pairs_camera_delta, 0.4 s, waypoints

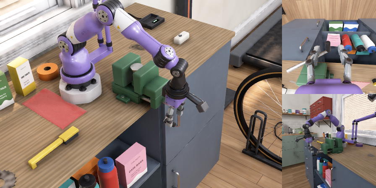R 105 73 1183, 0 69 72, -60 58 -55, 45. Camera 1697, -6 -79 -61

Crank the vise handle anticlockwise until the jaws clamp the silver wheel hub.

position x=-2 y=-72 z=-63 rotation rx=-7.2 ry=+6.1 rz=+1.9
